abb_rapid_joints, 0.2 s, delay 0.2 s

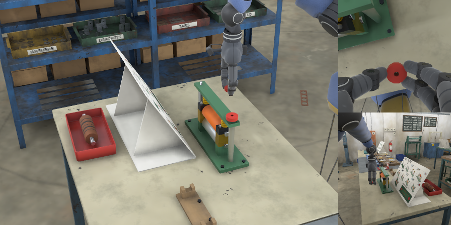R joints 141 53 -126 139 -73 24 -72, 508 -287 122, 1 0 -100, -46 -89 0, 24, tips 0 -23 176, 15 24 178, -15 23 177. Torso joints 517. Base. Camera 1438 1013 1034, -39 -75 -54, -87 49 -3
MoveAbsJ [141.5,52.7,-125.9,139.3,-73.0,23.8,-71.7], vmax, fine, tool0;
g_MoveTo 24.4;
Set_thumb [0.0,-23.3,175.6];
Set_index [15.2,24.2,177.7];
Set_middle [-15.2,23.0,177.2];
Set_torso [516.5];
Set_base [0.0,0.0,0.0];

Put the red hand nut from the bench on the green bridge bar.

MoveAbsJ [143.4,51.3,-125.0,135.6,-74.7,27.6,-91.5], vmax, fine, tool0;
g_MoveTo 9.8;
Set_thumb [0.0,-8.5,169.9];
Set_index [15.2,10.3,173.6];
Set_middle [-15.2,10.3,173.2];
